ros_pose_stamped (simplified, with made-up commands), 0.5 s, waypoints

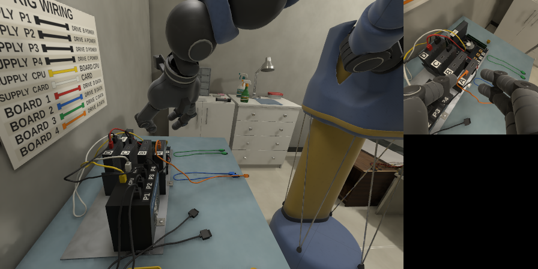R 330 -956 1057, -61 -23 -76, -51 85 15, 40, tips 0 -37 177, 15 27 178, -15 25 178. Base. Camera 787 -902 1231, -91 9 -41, 7 100 7
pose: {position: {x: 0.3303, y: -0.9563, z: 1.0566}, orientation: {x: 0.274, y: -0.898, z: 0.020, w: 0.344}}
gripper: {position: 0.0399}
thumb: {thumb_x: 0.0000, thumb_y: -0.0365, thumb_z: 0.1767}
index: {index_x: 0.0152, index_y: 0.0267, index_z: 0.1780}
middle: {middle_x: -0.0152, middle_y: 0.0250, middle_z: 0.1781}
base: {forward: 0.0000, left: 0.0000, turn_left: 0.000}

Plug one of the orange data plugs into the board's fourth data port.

pose: {position: {x: 0.3352, y: -0.9641, z: 1.0585}, orientation: {x: 0.125, y: -0.960, z: -0.037, w: 0.249}}
gripper: {position: 0.0250}
thumb: {thumb_x: 0.0000, thumb_y: -0.0249, thumb_z: 0.1755}
index: {index_x: 0.0152, index_y: 0.0213, index_z: 0.1768}
middle: {middle_x: -0.0152, middle_y: 0.0214, middle_z: 0.1769}
base: {forward: 0.0000, left: 0.0001, turn_left: 0.000}
